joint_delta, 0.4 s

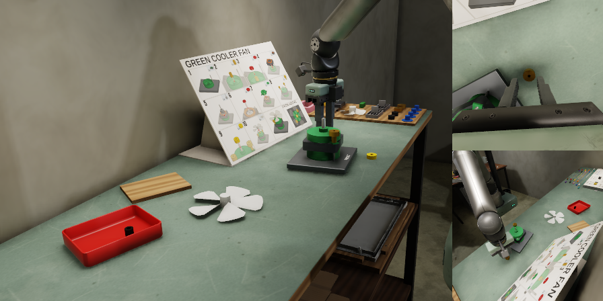R joints 37 35 8 97 -6 49 -11, 506 -276 56, 0 0 -100, -26 -97 0, 33. Torso joints 508. Base. Camera 79 846 404, 53 -78 -33, -84 -54 -7

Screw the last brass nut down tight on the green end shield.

R522514529490475501384500 B500500500
